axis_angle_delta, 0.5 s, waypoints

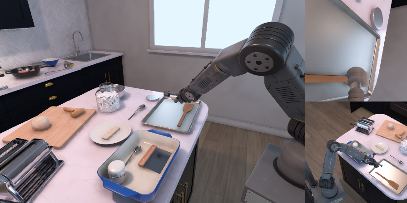R 619 -28 131, 73 -34 -59, 51 -29 81, 40. Base. Camera 103 678 542, 63 -65 -43, -72 -69 -2

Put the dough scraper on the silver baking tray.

position: -7.2 18.3 -0.1; rotation: 0.23 0.78 0.58 29.5
base: 0.0 0.0 0.0
